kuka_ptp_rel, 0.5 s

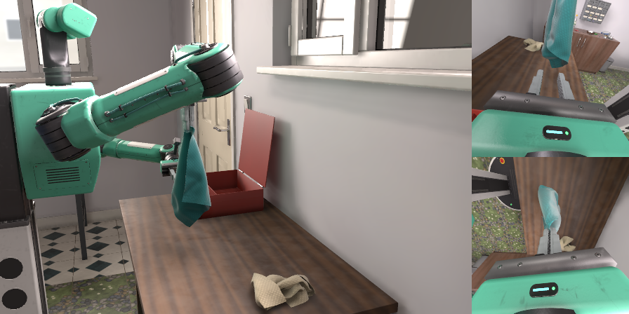R joints 114 30 -86 119 116 -94 -13, 416 -66 413, 0 -1 -100, 97 22 -1, 2. L joints 19 60 -41 120 130 -45 -79, 426 135 187, 1 -98 -21, -100 -1 0, 31. Torso joints 686. Base. Camera 130 -1332 618, 32 92 -23, 94 -33 -2

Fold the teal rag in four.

R: PTP_REL {A1 -2.68, A2 0.29, A3 3.01, A4 0.32, A5 -1.40, A6 -1.84, A7 -16.56}
R: GRIP(0.0)
